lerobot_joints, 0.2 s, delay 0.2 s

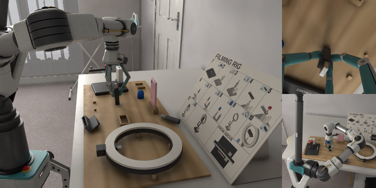R joints 128 29 -105 99 -74 83 52, 554 -24 61, 0 1 -100, -97 -26 -1, 8, tips 0 -22 197, 3 3 199, -3 3 199. Torso joints 141. Base. Camera 707 -1001 476, -3 92 -39, 100 4 0
{"j1.pos": 127.5, "j2.pos": 29.2, "j3.pos": -104.7, "j4.pos": 99.2, "j5.pos": -73.6, "j6.pos": 82.6, "j7.pos": 51.7, "grip.pos": 4, "thumb_x.pos": 0.0, "thumb_y.pos": -21.7, "thumb_z.pos": 197.0, "index_x.pos": 2.9, "index_y.pos": 3.2, "index_z.pos": 199.5, "middle_x.pos": -3.4, "middle_y.pos": 3.2, "middle_z.pos": 199.3, "t1.pos": 141.4, "forward.pos": 0.0, "left.pos": 0.0, "turn_left.pos": 0.0}

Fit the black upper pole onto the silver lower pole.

{"j1.pos": 130.6, "j2.pos": 27.5, "j3.pos": -102.8, "j4.pos": 97.6, "j5.pos": -70.4, "j6.pos": 85.4, "j7.pos": 56.8, "grip.pos": 35, "thumb_x.pos": 0.0, "thumb_y.pos": 12.9, "thumb_z.pos": 182.4, "index_x.pos": -43.7, "index_y.pos": -25.3, "index_z.pos": 165.3, "middle_x.pos": 42.2, "middle_y.pos": -24.3, "middle_z.pos": 166.2, "t1.pos": 141.5, "forward.pos": 0.1, "left.pos": 0.0, "turn_left.pos": 0.0}
